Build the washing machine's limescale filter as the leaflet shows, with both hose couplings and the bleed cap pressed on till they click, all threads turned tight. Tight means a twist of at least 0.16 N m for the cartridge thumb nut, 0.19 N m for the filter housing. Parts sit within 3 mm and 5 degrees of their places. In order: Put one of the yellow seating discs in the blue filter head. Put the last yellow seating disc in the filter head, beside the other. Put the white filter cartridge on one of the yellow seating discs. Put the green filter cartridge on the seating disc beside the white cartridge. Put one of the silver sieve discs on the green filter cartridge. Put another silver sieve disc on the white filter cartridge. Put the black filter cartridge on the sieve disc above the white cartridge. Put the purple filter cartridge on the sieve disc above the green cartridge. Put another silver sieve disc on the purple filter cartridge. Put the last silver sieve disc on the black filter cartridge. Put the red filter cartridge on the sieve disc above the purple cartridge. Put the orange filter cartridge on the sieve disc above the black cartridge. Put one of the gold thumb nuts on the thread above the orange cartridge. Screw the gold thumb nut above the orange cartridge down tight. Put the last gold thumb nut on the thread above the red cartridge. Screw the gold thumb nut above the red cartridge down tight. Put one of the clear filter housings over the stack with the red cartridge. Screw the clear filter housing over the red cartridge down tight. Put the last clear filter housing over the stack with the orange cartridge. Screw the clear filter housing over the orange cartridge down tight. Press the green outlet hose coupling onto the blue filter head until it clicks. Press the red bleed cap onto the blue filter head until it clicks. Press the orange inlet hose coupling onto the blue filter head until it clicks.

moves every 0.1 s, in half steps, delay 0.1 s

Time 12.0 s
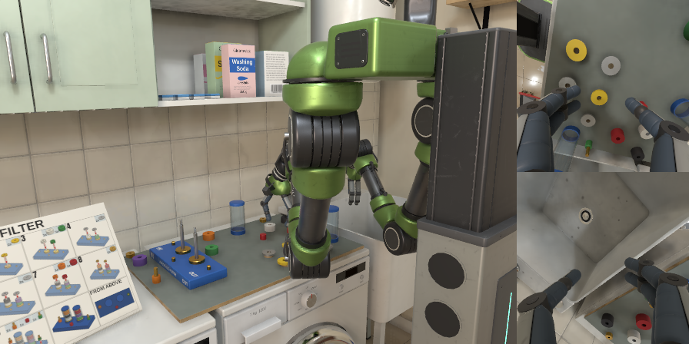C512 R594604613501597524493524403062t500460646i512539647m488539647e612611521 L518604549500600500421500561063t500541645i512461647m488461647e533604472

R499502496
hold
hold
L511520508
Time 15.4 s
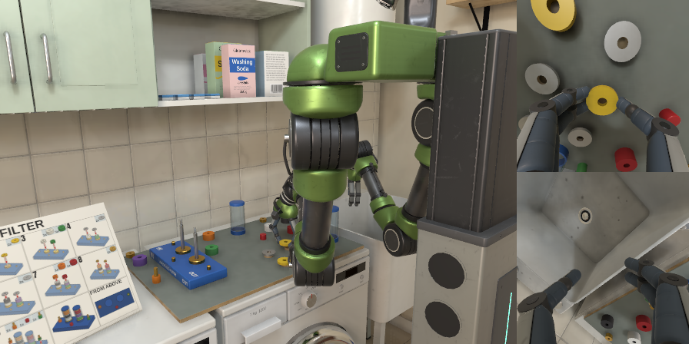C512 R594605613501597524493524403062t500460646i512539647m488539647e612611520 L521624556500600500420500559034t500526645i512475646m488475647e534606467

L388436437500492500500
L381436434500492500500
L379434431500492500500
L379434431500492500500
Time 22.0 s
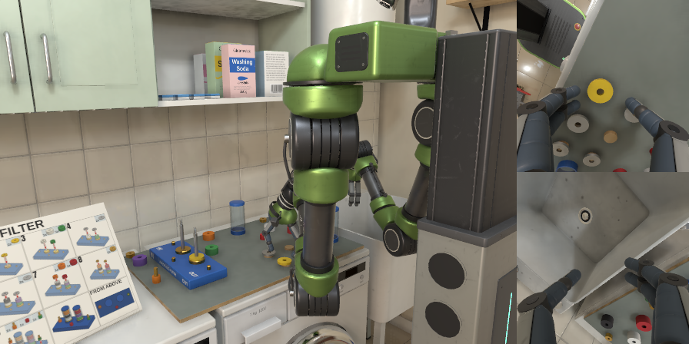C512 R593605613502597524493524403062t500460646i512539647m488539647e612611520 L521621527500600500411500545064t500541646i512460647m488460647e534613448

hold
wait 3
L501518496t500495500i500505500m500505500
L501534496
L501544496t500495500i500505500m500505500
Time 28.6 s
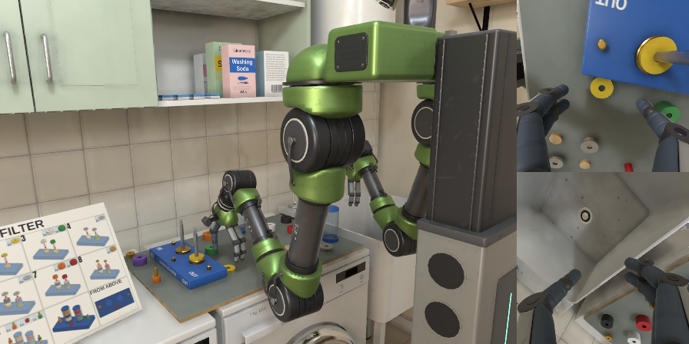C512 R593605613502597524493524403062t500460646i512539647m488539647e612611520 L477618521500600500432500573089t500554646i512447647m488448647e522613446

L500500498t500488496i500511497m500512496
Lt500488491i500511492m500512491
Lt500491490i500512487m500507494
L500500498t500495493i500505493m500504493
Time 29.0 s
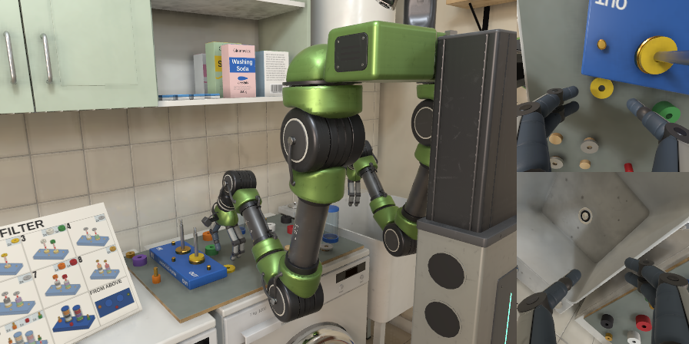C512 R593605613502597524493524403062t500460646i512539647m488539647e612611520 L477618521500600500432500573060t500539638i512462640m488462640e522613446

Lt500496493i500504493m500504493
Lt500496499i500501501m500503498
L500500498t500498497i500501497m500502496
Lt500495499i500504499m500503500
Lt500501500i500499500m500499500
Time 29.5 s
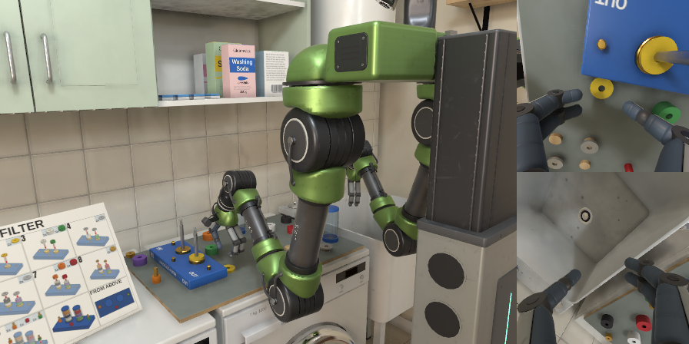C512 R593605613502597524493524403062t500460646i512539647m488539647e612611520 L477618521500600500432500573049t500533633i512467634m488467634e522613446

L500502498t500501499i500499499m500500499
L500508498m500499499
L500514498
L500520498
L500522498
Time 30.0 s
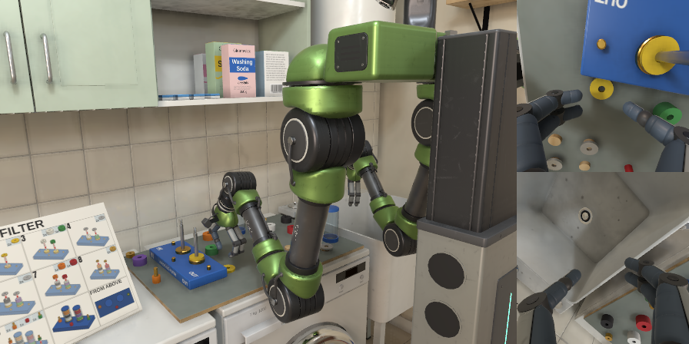C512 R593605613502597524493524403062t500460646i512539647m488539647e612611520 L477620521500600500432500573052t500535632i512466633m488466634e523613445

L500518498
hold
hold
hold
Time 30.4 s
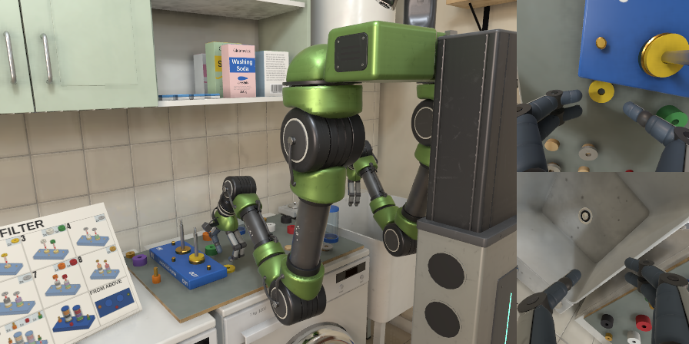C512 R593605613502597524493524403062t500460646i512539647m488539647e612611520 L477622521500600500432500573052t500535632i512466633m488466634e523614444

hold
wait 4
L503518496
L503538494
L505552495
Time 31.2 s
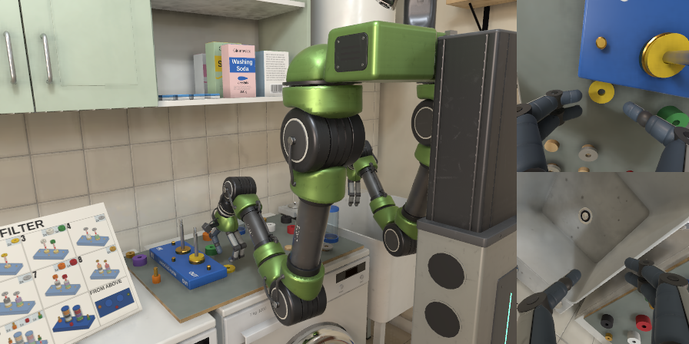C512 R593605613502597524493524403062t500460646i512539647m488539647e612611520 L477624520500600500432500573052t500535632i512466633m488466634e524614443

L505554495
L503544496
L503532496
L500520498
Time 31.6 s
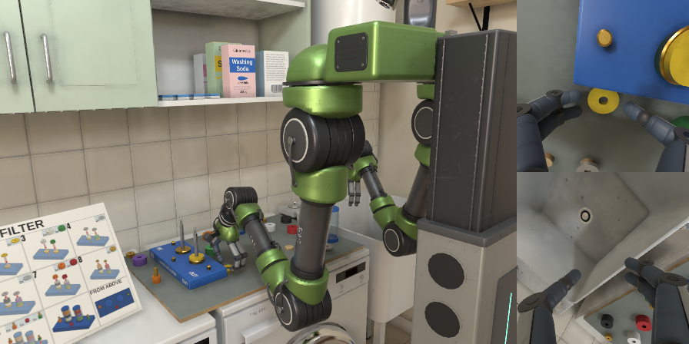C512 R593605613502597524493524403062t500460646i512539647m488539647e612611520 L477631520500600499432500573052t500535632i512466633m488466634e526615439

hold
L500504498
hold
Lt500501501
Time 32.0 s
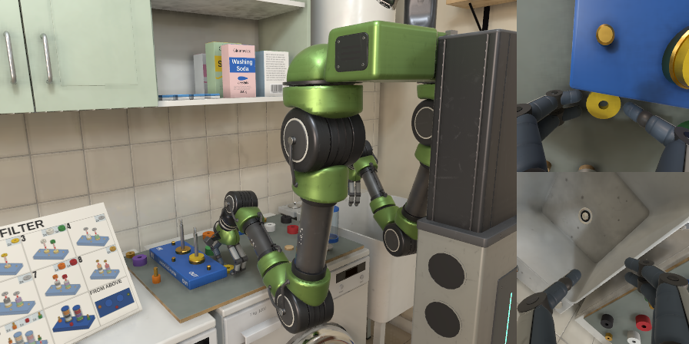C512 R593605613502597524493524403062t500460646i512539647m488539647e612611520 L477633520500600500432500573052t500535632i512466633m488466633e526615439

hold
Lt500496498i500505497m500505497
Lt500495498
Li500505498m500505498
Lt500496499i500504499m500504499
Lt500494499i500505500m500505500
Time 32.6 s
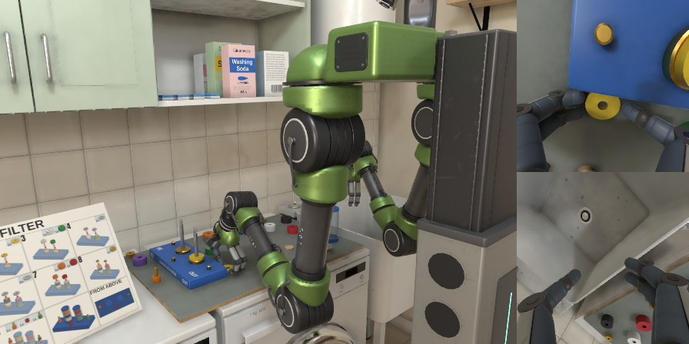C512 R593605613502597524493524403062t500460646i512539647m488539647e612611520 L477633520499600500432500573044t500531630i512470631m488470631e526615439

Li500505500m500505500
Lt500495500i500505500m500505500
Lt500499500i500501500m500501500
Lt500498499i500501499m500501499
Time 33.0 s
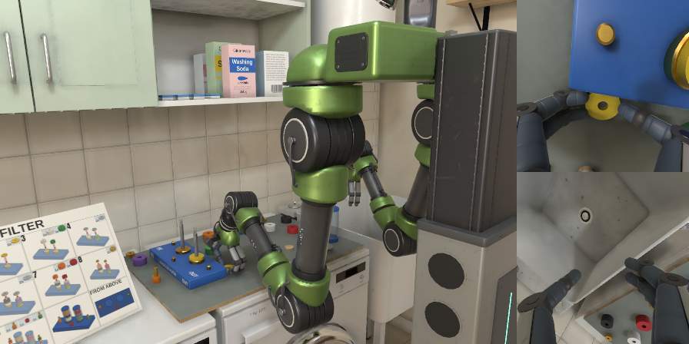C512 R593605613502597524493524403062t500460646i512539647m488539647e612611520 L477633520500600500432500573036t500527629i512474630m488474630e526615439

Lt500496498i500502499m500502499
hold
Li500503499m500503499
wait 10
L500498498
L500492498
L500484498
L500476498
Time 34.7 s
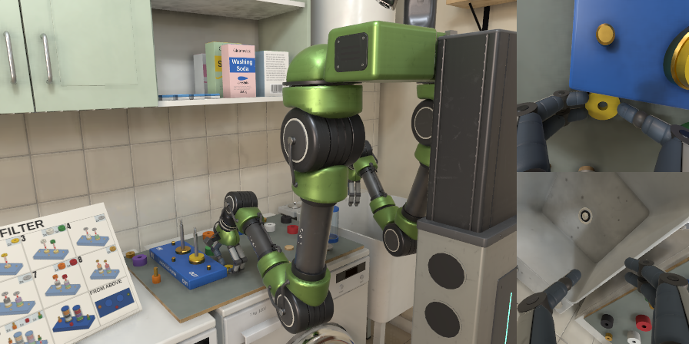C512 R593605613502597524493524403062t500460646i512539647m488539647e612611520 L477632520500600500432500573032t500525628i512476630m488476630e526615439

L500474498t500497500
L500472498t500498500i500502500m500502500
L500474498t500499502i500502501m500502501
L500472498t500497501i500504501m500504501
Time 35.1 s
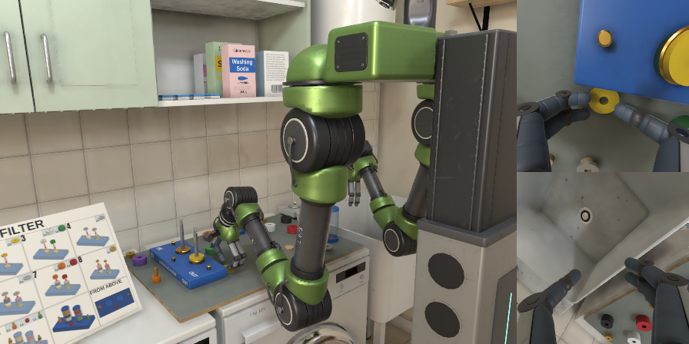C512 R593605613502597524493524403062t500460646i512539647m488539647e612611520 L477629520500600500432500573028t500523628i512478630m488478630e525615440

L500474498t500497501i500504501m500504501
L500480498t500495500i500505500m500505500
Lt500495500i500505500m500505500
Lt500495500i500505500m500505500
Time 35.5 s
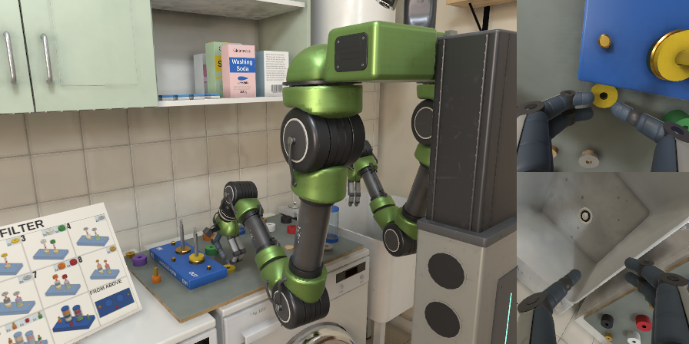C512 R593605613502597524493524403062t500460646i512539647m488539647e612611520 L477625520500600500432500573018t500518629i512483630m488482631e524614442

Lt500495500i500505500m500505500
Lt500495500i500505500m500505500
Lt500495500i500505500m500505500
Lt500495500i500505500m500505500
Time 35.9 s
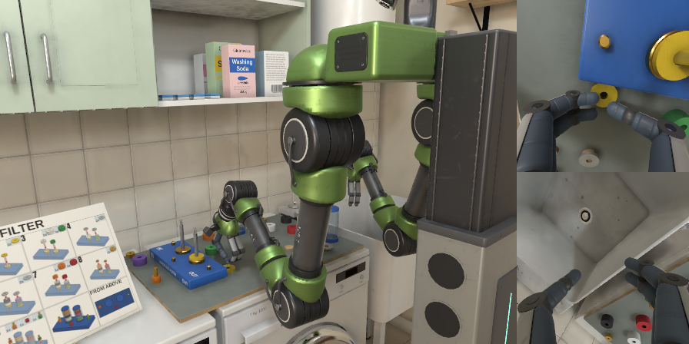C512 R593605613502597524493524403062t500460646i512539647m488539647e612611520 L477625520500600500432500573007t500512629i512488631m488488631e524614442

Lt500495500i500505500m500505500
Lt500495500i500505500m500505500
Lt500510500i500490500m500491500
L502502500t500520500i500481500m500481500
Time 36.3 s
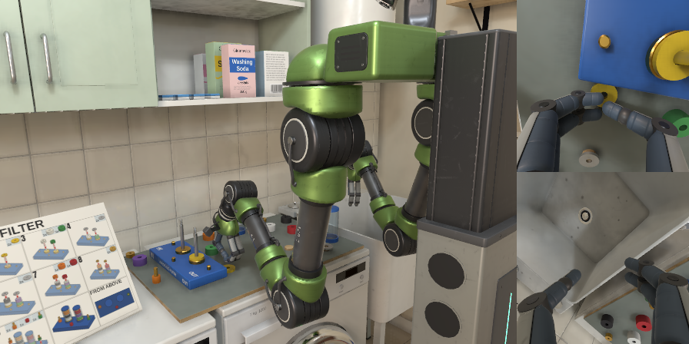C512 R593605613502597524493524403062t500460646i512539647m488539647e612611520 L477625520500600500432500573000t500509629i512492631m488492631e524614442

L502504502t500523500i500479500m500479500
Lt500517500i500483500m500482500
L500506500m500490500
L500506500
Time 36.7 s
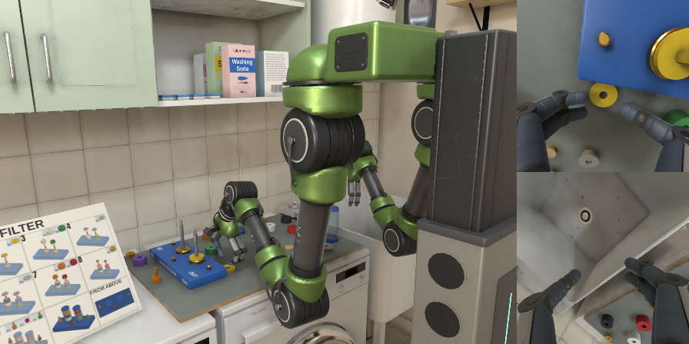C512 R593605613502597524493524403062t500460646i512539647m488539647e612611520 L478626521500600500432500573044t500532629i512470631m488470631e524614442

L500508498
L500508498
L500508498
L500508498
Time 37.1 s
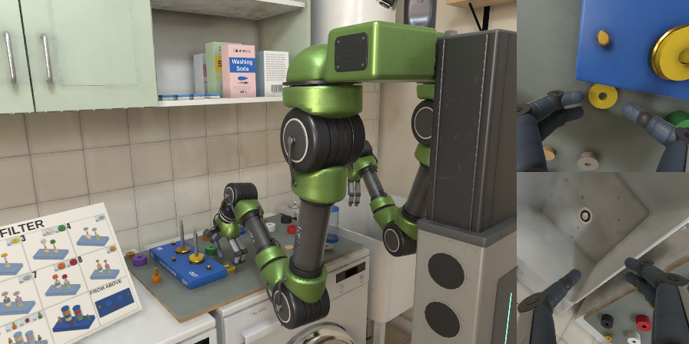C512 R593605613502597524493524403062t500460646i512539647m488539647e612611520 L477627521500600500432500573047t500533629i512468631m488468631e525614441

L500508498
L500510498
L500510498
L500510498
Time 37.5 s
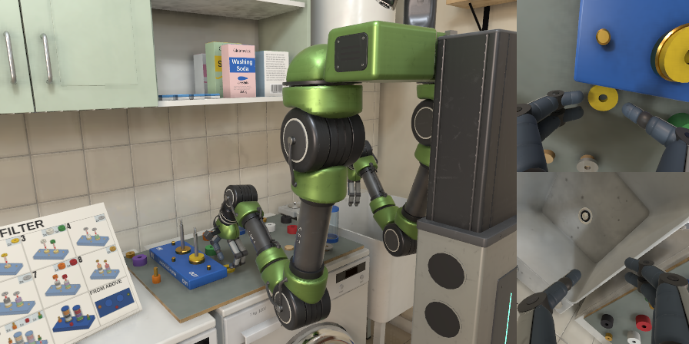C512 R593605613502597524493524403062t500460646i512539647m488539647e612611520 L477629521500600500432500573047t500533629i512468631m488468631e525614441

L500508498
L500510498
L500512498
L500514498
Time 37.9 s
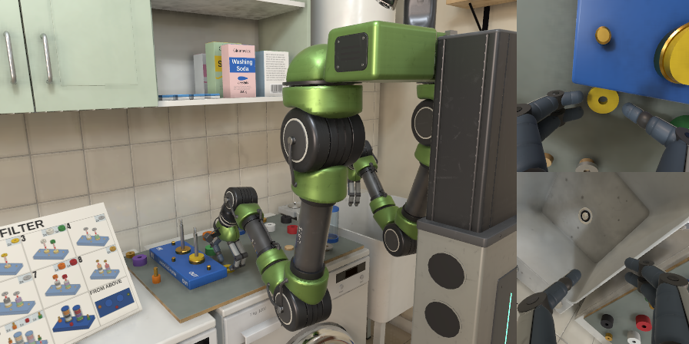C512 R593605613502597524493524403062t500460646i512539647m488539647e612611520 L477631521500600500432500573047t500533629i512468631m488468631e525615440

L500516498
L500514498
L500512498
L500510498
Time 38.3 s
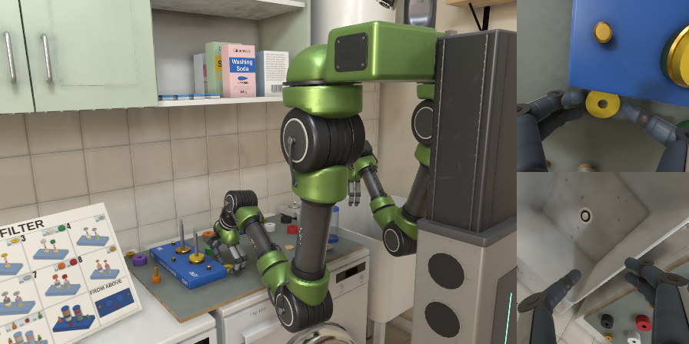C512 R593605613502597524493524403062t500460646i512539647m488539647e612611520 L477633521500600500432500573047t500533629i512468631m488468631e526615439

hold
hold
hold
Lt500496501i500504500m500504500
L500504498498500498500i500505500m500505500
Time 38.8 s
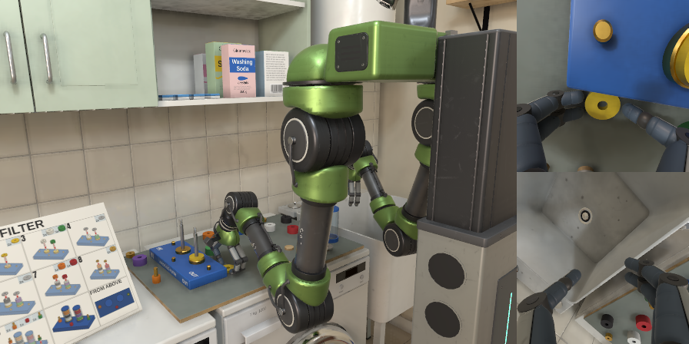C512 R593605613502597524493524403062t500460646i512539647m488539647e612611520 L477633521499600500432500573047t500533629i512468631m488468631e526615439

Li500505500m500505500
L503504496t500495500i500505500m500505500
Lt500495500i500505500m500505500
Lt500495500i500505500m500505500
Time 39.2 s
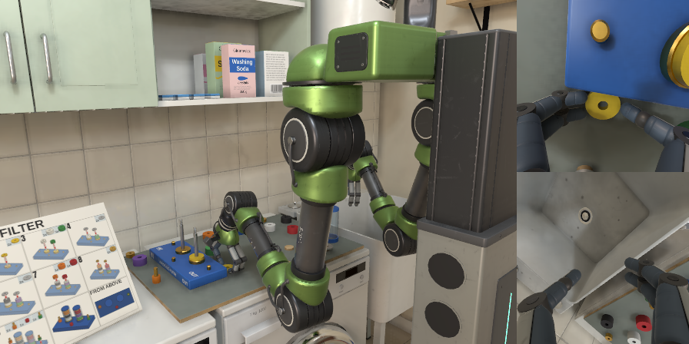C512 R593605613502597524493524403062t500460646i512539647m488539647e612611520 L477633521500600500432500573039t500530630i512474631m488474631e526615439

Lt500499500i500505500m500505500
Lt500498499i500501499m500501499
Lt500495498i500501499m500501499
hold
Li500502499m500502499
hold
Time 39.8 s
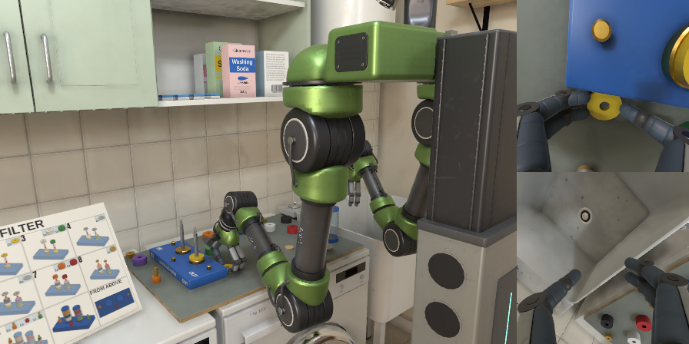C512 R593605613502597524493524403062t500460646i512539647m488539647e612611520 L477633521500600500432500573036t500529629i512476631m488476630e526615439

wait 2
L503502496
L503500496
L503498496
L503496496
L500492498
L502488498t500498500m500501500
L502484500
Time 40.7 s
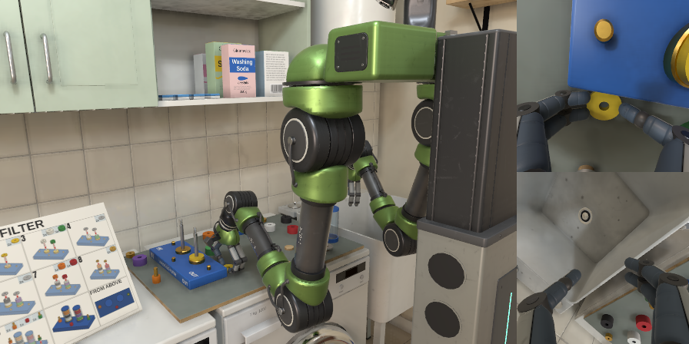C512 R593605613502597524493524403062t500460646i512539647m488539647e612611520 L478633521500600499432501573035t500529629i512476631m488476630e526615440

L502482500t500498500m500501500
L504478501m500502500
L504476501i500501500
L504474501t500496501i500504501m500505501
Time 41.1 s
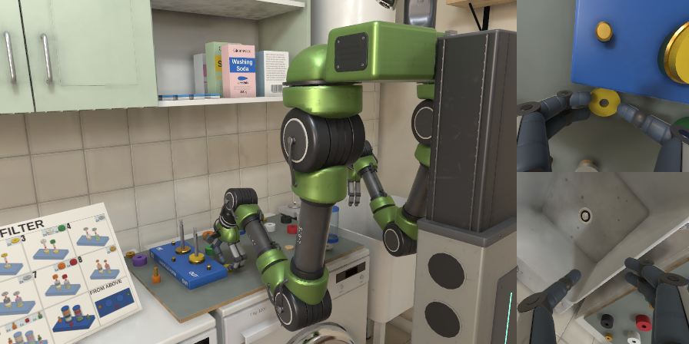C512 R593605613502597524493524403062t500460646i512539647m488539647e612611520 L478630521500600499432501573031t500526629i512478630m488478630e525614441

L502474500
L500472498t500496500i500504500m500505500
L500472498t500495500i500505500m500505500
L500476498t500495500i500505500m500506500
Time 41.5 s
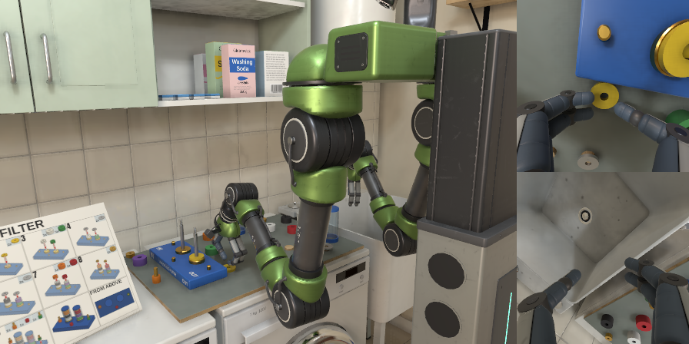C512 R593605613502597524493524403062t500460646i512539647m488539647e612611520 L478626521500600499432501573023t500522629i512482630m488483631e524614443

Lt500495500i500505500m500505500
Lt500495500i500505500m500505500
L500496498t500495500i500505500m500506500
Lt500495500i500505500m500505500
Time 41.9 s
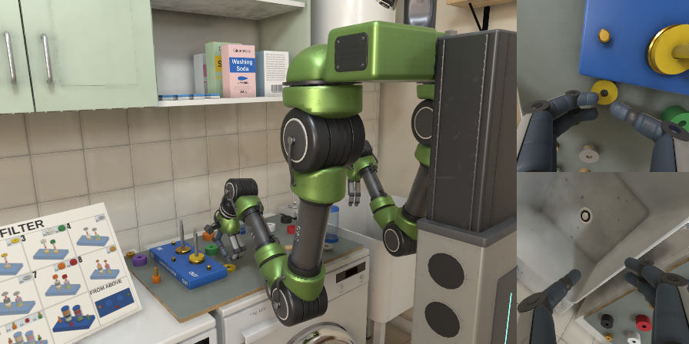C512 R593605613502597524493524403062t500460646i512539647m488539647e612611520 L478624521500600499432501573011t500516629i512488630m488488631e524614444

Lt500495500i500505500m500506500
Lt500495500i500505500m500505499
Lt500505503i500502501m500502501
Lt500505503i500496502m500496502
